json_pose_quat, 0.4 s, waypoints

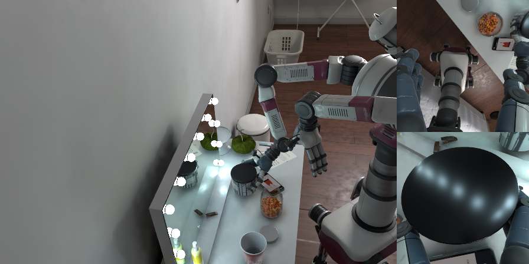R 526 -341 66, 83 -8 -55, -10 -100 -1, 104, tips 0 -63 146, 23 59 147, 0 59 147, -23 58 147. L 457 -58 371, 0 0 -100, 0 -100 0, 126, tips 0 76 145, 23 -74 147, 0 -74 147, -23 -74 147. Camera 1180 653 1309, -32 -71 -62, -87 49 -11
{"right": {"position": [0.526, -0.341, 0.066], "rotation": [0.020, 0.880, -0.045, 0.473], "gripper": 0.104, "thumb": [0.000, -0.063, 0.146], "index": [0.023, 0.059, 0.147], "middle": [0.000, 0.059, 0.147], "ring": [-0.023, 0.058, 0.147]}, "left": {"position": [0.457, -0.058, 0.371], "rotation": [0.000, 1.000, 0.001, 0.000], "gripper": 0.126, "thumb": [0.000, 0.076, 0.145], "index": [0.023, -0.074, 0.147], "middle": [0.000, -0.074, 0.147], "ring": [-0.023, -0.074, 0.147]}}

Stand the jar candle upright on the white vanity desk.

{"right": {"position": [0.526, -0.341, 0.061], "rotation": [0.020, 0.879, -0.045, 0.474], "gripper": 0.090, "thumb": [0.000, -0.021, 0.144], "index": [0.023, 0.036, 0.148], "middle": [0.000, 0.036, 0.148], "ring": [-0.023, 0.035, 0.147]}, "left": {"position": [0.457, -0.058, 0.372], "rotation": [0.000, 1.000, 0.000, 0.001]}}
